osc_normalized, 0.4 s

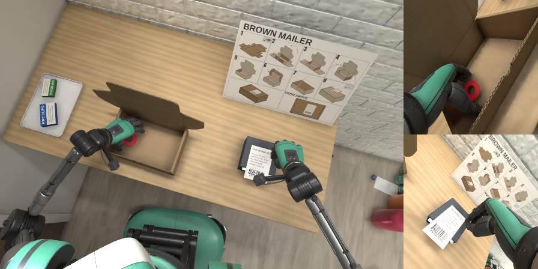R 426 -338 993, 0 0 -100, 99 10 0, 0, tips 14 42 123, 22 51 126, 4 49 125, -13 50 122, -27 53 109. L 458 154 871, -1 1 -100, -77 63 1, 86, tips 15 4 124, 21 -97 125, 4 -97 126, -13 -97 122, -27 -93 108. Base. Camera 244 -129 1874, 25 3 -97, 12 -99 0

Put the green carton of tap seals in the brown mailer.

[0.000, 0.000, 0.000, 0.000, 0.000, 0.000, 1.00, 0.000, 0.000, 0.000, 0.000, 0.000, 0.000, 0.000, 0.000, 0.000, 0.000, 0.000, 0.000, 0.000, 0.000, 0.000, 0.002, -0.005, 0.042, 0.000, 0.000, 0.000, -0.83, 0.000, 0.000, 0.000, 0.000, 0.000, 0.000, 0.000, 0.000, 0.000, 0.000, 0.000, 0.000, 0.000, 0.000, 0.000, 0.000, 0.000, 0.000]
